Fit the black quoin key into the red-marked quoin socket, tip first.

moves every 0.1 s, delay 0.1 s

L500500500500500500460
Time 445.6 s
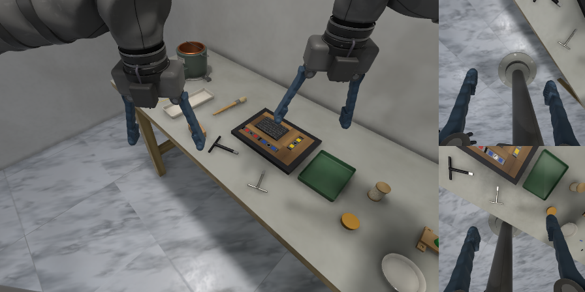C548 R548581338500600500599500489124e618524292 L473584327500600500599500489124e391535320

L501503502498498500460
L504506506496494500460
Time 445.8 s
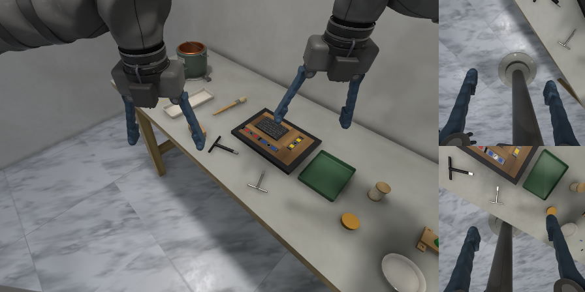C548 R548581338500600500599500489124e618524292 L473584327500600500599500489123e391535320

L507512513493489500460
L510517519490484500460
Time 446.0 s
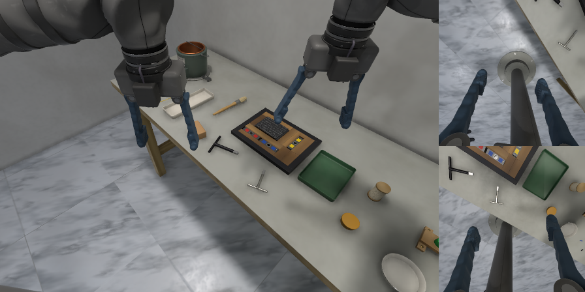C548 R548581338500600500599500489124e618524292 L473585328500600497600499493084e391535320

L513522524488482500471
L516525528487481499500
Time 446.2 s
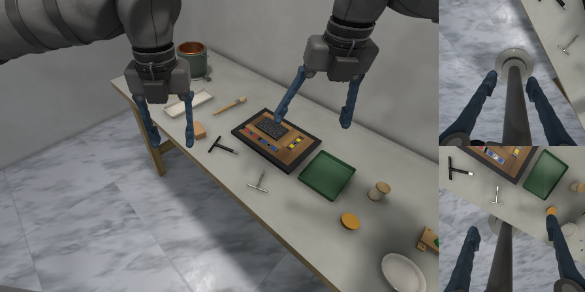C548 R548581338500600500599500489124e617524292 L476589332501599489600499505049e394539323

L517527531487480498500
L519529533488480498500
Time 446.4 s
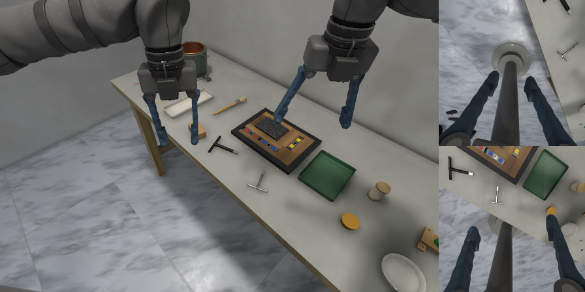C548 R548581338500600500599500489124e617524292 L479594337503598481599500516049e397543325

L519530535488480497500
L521531536488480496500
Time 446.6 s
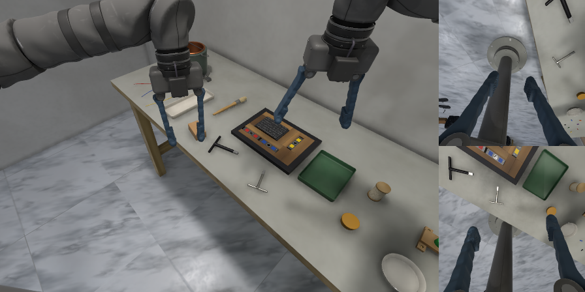C548 R548581338500600500599500489124e618524292 L481597341506597476597500525049e399545326

L521532538488480495500
L522533539489480494500
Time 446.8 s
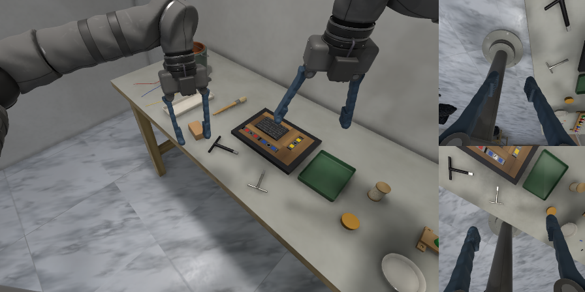C548 R548581338500600500599500489124e617524292 L484602347511595470593500536049e403549328

L522534539490480493500
L522534539490479493500
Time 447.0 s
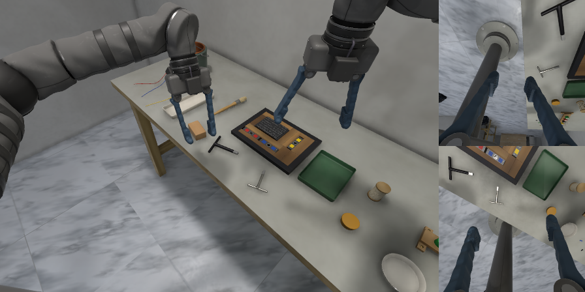C548 R548581338500600500599500489124e617524292 L488608354518592465589501546049e407554330

L522535538490479492500
L521535538491480492500
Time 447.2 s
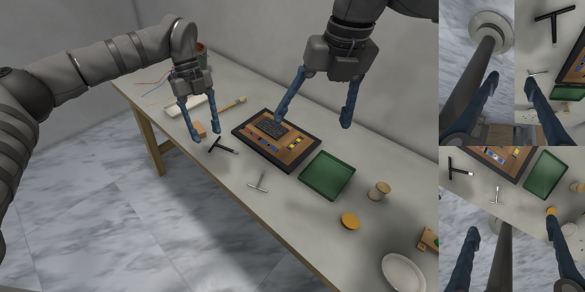C548 R548581338500600500599500489124e618524292 L492613360526589462583501557049e410559331

L521535536491480491500
L520535535492480490500
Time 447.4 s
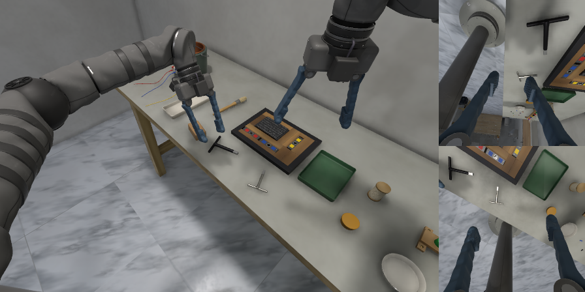C548 R548581338500600500599500489124e617524292 L495619367534585460576501565049e415564332

L519536533492479490500
L518535531493479489500
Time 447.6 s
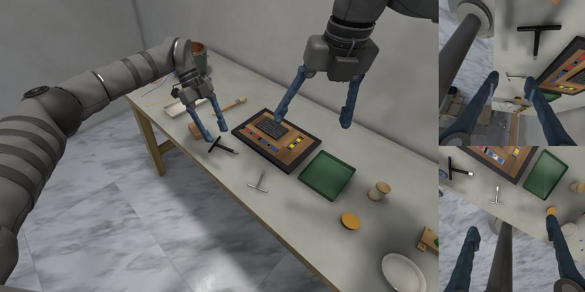C548 R548581338500600500599500489124e618524292 L499625372543580459568501574049e419569332

L515531526494481490500
L511525521496484491500
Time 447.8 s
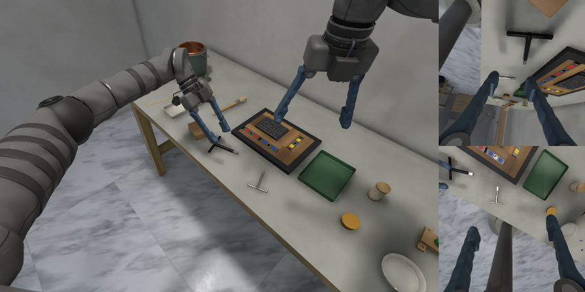C548 R548581338500600500599500489124e618524292 L502631377552576461559501581049e423574332

L507517514498489494500
hold
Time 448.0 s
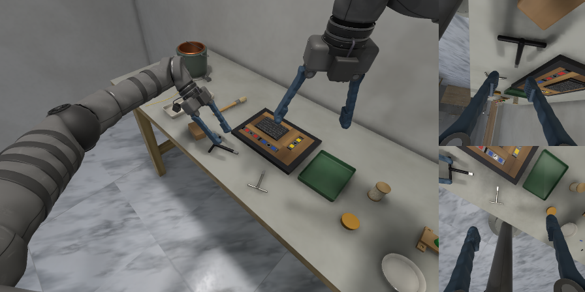C548 R548581338500600500599500489124e617524292 L503635380559572464551501586049e425578331

hold
L501501501
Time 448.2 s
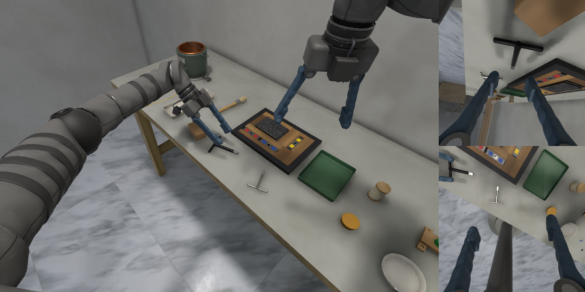C548 R548581338500600500599500489124e618524292 L504636381561571465549500587049e425580331

hold
hold
L500513500500500500484
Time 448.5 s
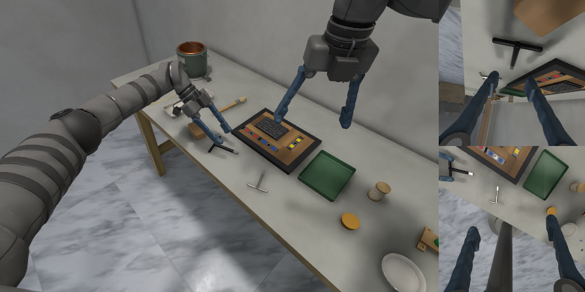C548 R548581338500600500599500489124e618524292 L504637382562571466548500588049e425581331

L499526500
L499533500
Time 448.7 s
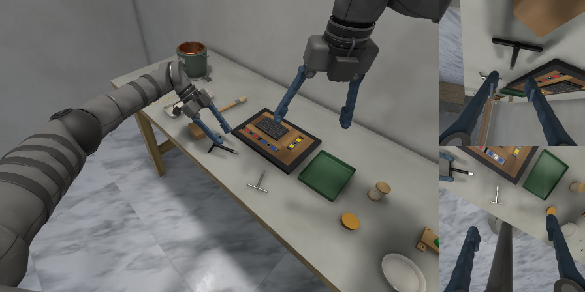C548 R548581338500600500599500489124e618524292 L504637382562571466548500588049e425581331

L498531501500500500483
L499525500
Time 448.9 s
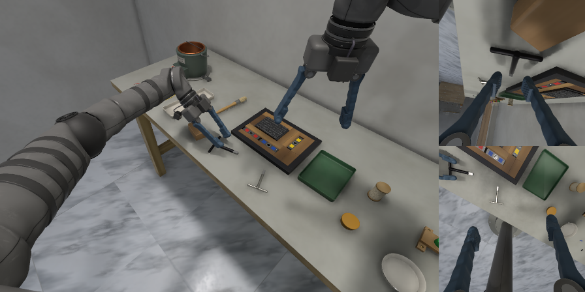C548 R548581338500600500599500489124e618524292 L504643382562571466548500587034e427583330

L499519500
hold
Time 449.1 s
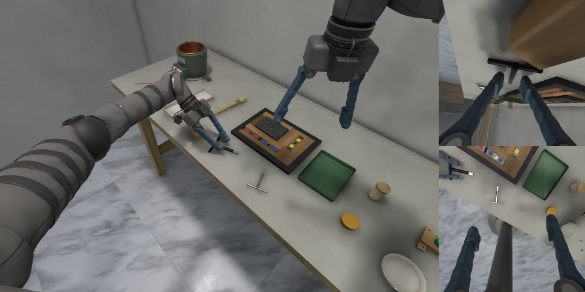C548 R548581338500600500599500489124e618524292 L504648382562571465549500587030e430586330

hold
L500505500
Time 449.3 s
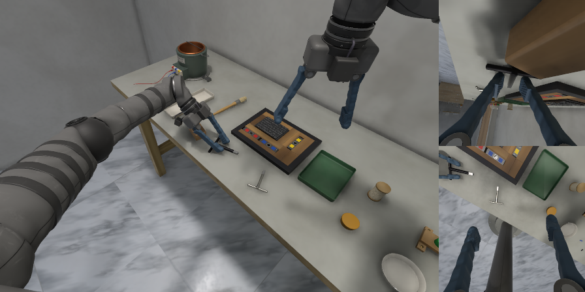C548 R548581338500600500599500489124e618524292 L504649382562570466548500587030e430586330

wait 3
L500504500
L500503500500500500490
L500503500500500500490
L500503500500500500490
hold
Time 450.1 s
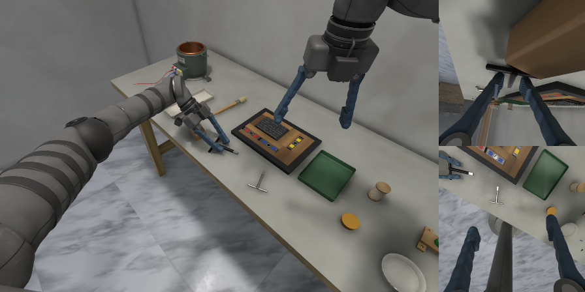C548 R548581338500600500599500489124e618524292 L504649382562570466548500587030e430586330

hold
L500503499500500501478
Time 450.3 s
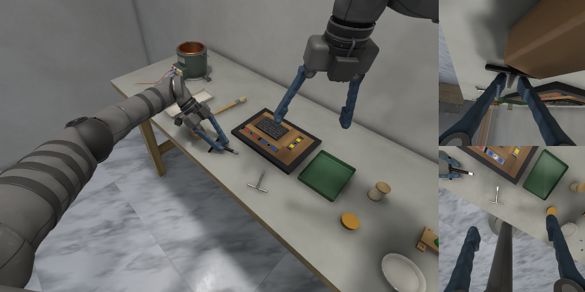C548 R548581338500600500599500489124e618524292 L504649382562570466548500587021e430586330

hold
hold
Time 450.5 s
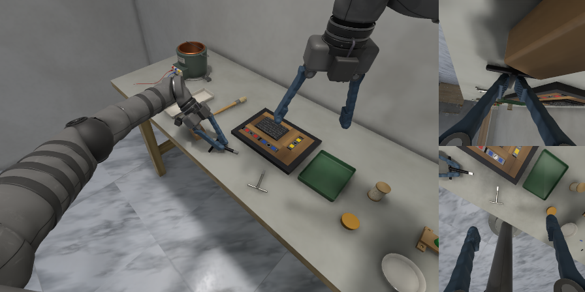C548 R548581338500600500599500489124e618524292 L504649382562571466548500587011e430586330

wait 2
L500494499
L500485499
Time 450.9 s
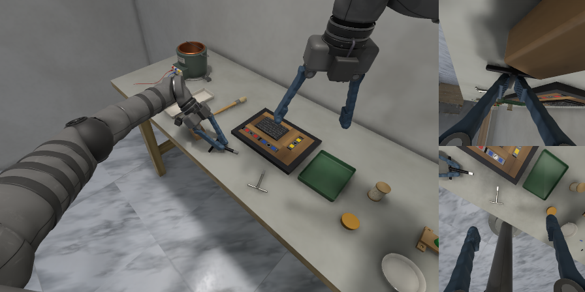C548 R548581338500600500599500489124e618524292 L504649382562571466548500588010e430586330

L500472500e489493501
L499465500
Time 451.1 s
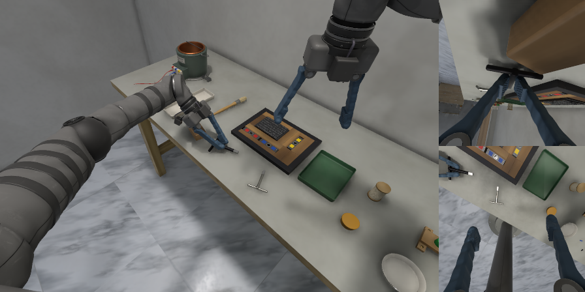C548 R548581338500600500599500489124e618524292 L504646381561571466548500588010e427584330

L500472500
L500484500
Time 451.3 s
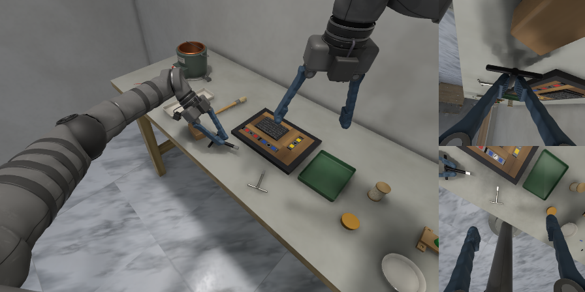C548 R548581338500600500599500489124e618524292 L504640382561571466548500588010e425583330

L500494500499500499500
hold
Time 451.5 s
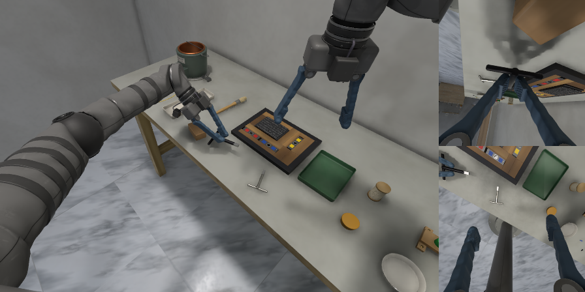C548 R548581338500600500599500489124e618524292 L504639382562571466548500588010e425582330

hold
hold
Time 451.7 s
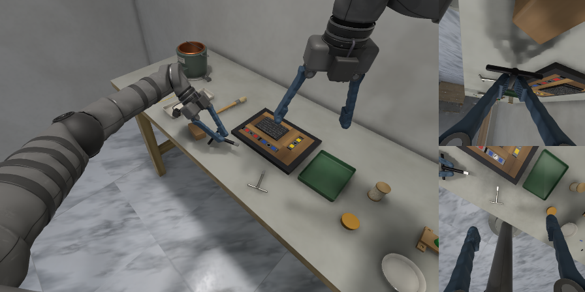C548 R548581338500600500599500489124e618524292 L504639382562571466548500588010e425582330

L501497500502503503500
L502494501504507506500
L504490502506512510500
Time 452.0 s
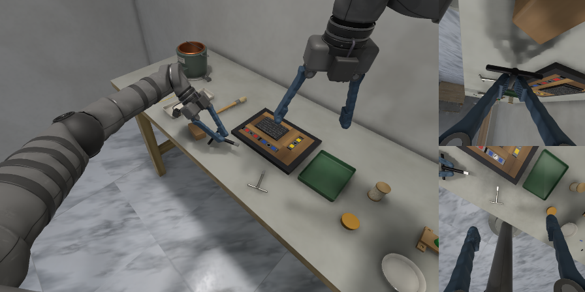C548 R548581338500600500599500489124e618524292 L504639382561571466549500587010e426582330

L504488503508515512500
L505487504509516513500
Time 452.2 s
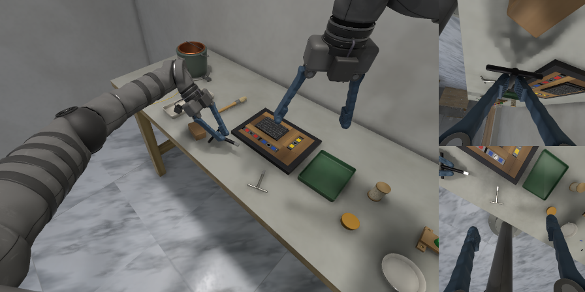C548 R548581338500600500599500489124e618524292 L504637382556575464554500584010e429579332

L505486504511517513500
L506486505511517513500
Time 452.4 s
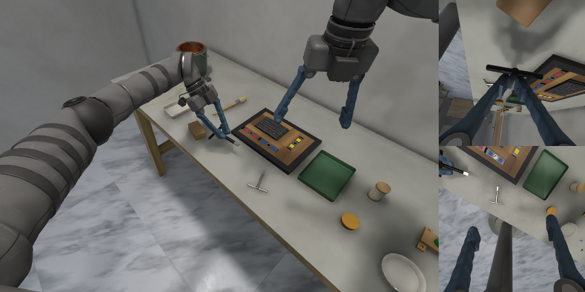C548 R548581338500600500599500489124e617524292 L505635382547580464561500579010e434574334

L507487505512517513500
L507488505512517512500
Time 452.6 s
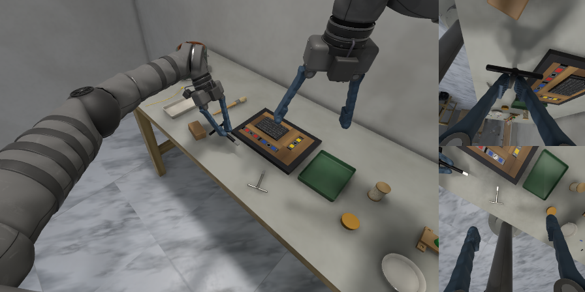C548 R548581338500600500599500489124e617524292 L506633383535587465571500571010e441567335

L508488505513517511500
L508489506514517510500
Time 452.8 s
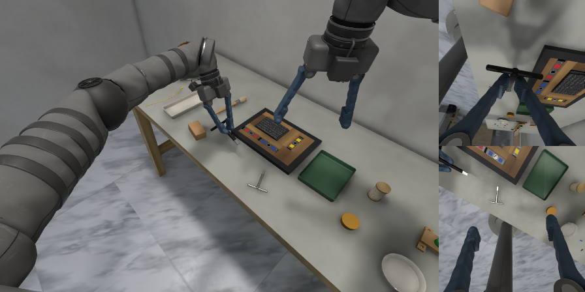C548 R548581338500600500599500489124e617524292 L508631384526591469577500563010e445564335

L509489506514517510500
L510490507515517509500
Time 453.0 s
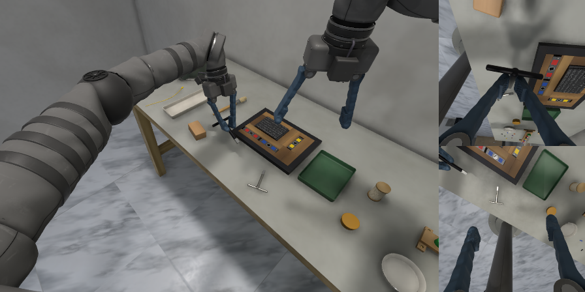C548 R548581338500600500599500489124e617524292 L509629385520594473582500558010e446562336

L510491507515517508500
L511491507515517507500
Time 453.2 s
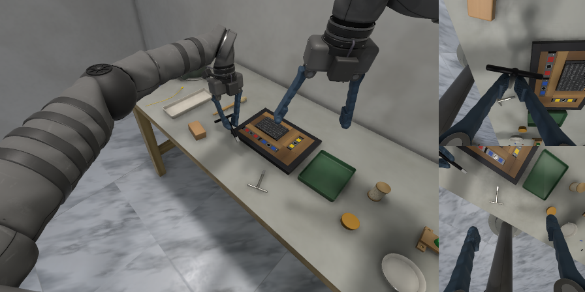C548 R548581338500600500599500489124e617524292 L511627386510598481588500547010e449558336

L511492507515517507500
L511492507516517506500
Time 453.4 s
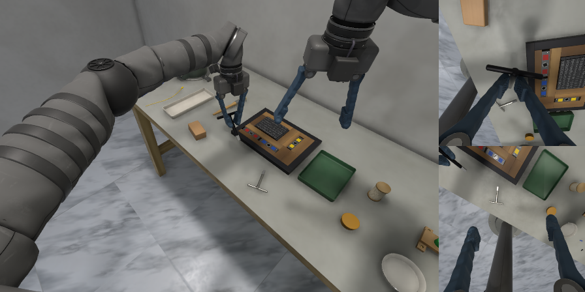C548 R548581338500600500599500489124e618524292 L512626387506599487592500540010e450557336

L511493507516517505500
L512493507516517504500
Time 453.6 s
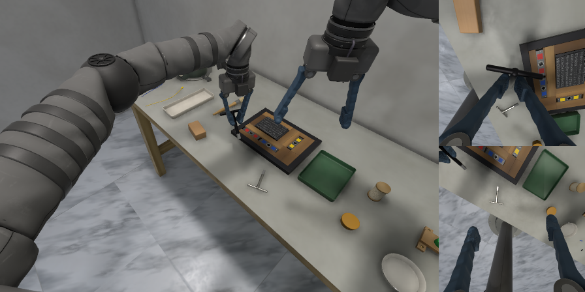C548 R548581338500600500599500489124e618524292 L514625388501600496595500531010e451555336

L512493507516517503500
L512495507516517502500
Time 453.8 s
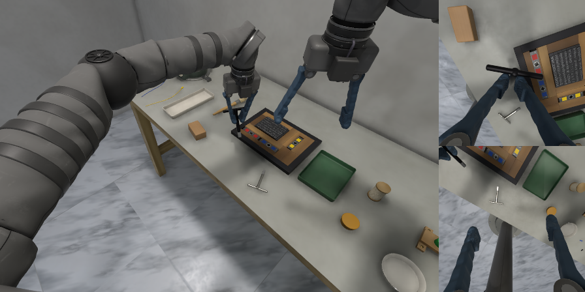C548 R548581338500600500599500489124e618524292 L516624390498600508598500519010e450552336

L511495507517517501500
L512495507517517500500e486501501
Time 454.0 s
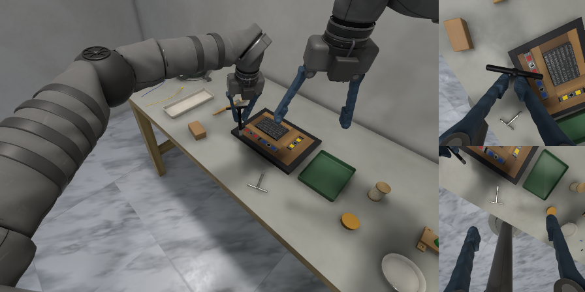C548 R548581338500600500599500489124e618524292 L518623391498599515599500511010e449552336

L512496507517517500500e485503501
L512497507516517499500
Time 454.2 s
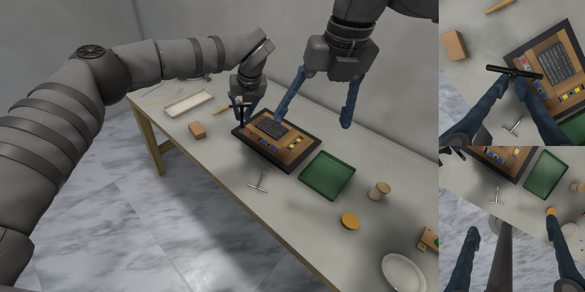C548 R548581338500600500599500489124e618524292 L520622392500596527600500499010e445552336

L512497507516517498500
L511498506516517497500
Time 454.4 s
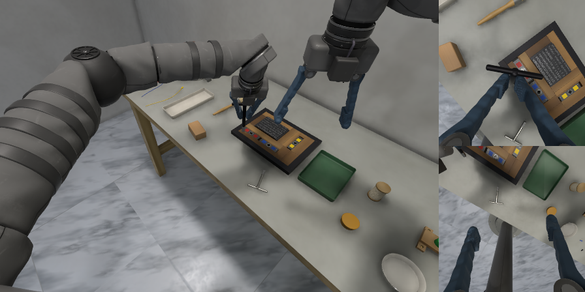C548 R548581338500600500599500489124e618524292 L522622393503594534600500492010e444552336

L511499505516517496500
L511500505516517496500
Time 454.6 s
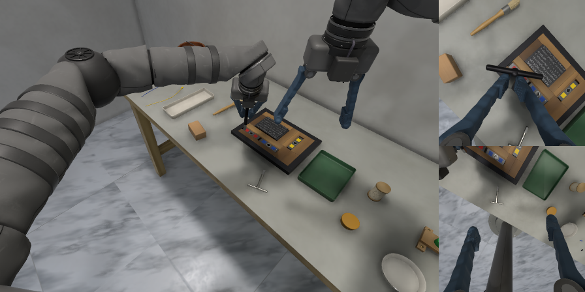C548 R548581338500600500599500489124e618524292 L524621394510589544598500480010e439554336

L511500504516517495500
L511500505516517494500
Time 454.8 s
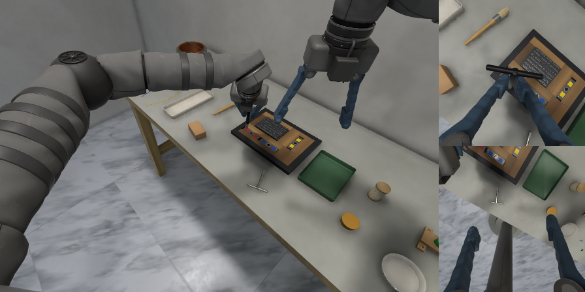C548 R548581338500600500599500489124e618524292 L526621395516585551595500470010e436556336

L510501504515517493500
L508501503513515494500
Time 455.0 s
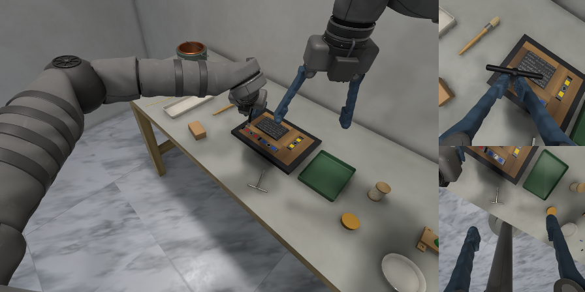C548 R548581338500600500599500489124e618524292 L527621396522580555593500463010e434557336

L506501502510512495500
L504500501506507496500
